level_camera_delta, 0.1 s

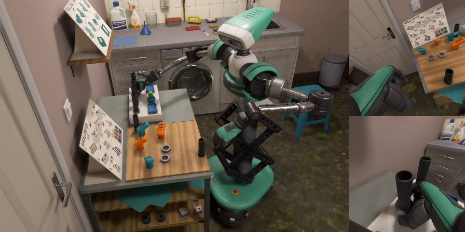R -327 1030 1728, -49 83 -26, -46 1 89, 33, tips 15 13 124, 16 78 126, 6 44 69, -10 41 61, -21 40 55. L 169 887 1006, -6 98 20, 96 0 29, 29, tips 15 -16 125, 15 -77 126, 7 -44 74, -10 -41 66, -21 -39 59. Base. Camera 1118, -3 58 81, 100 6 0

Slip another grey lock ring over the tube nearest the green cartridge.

R500497500499496500502t500499500i500501500m500500501r500500500l500500500 L500500500500500500501t500500500m500500500r500500500l500500499 B500500500
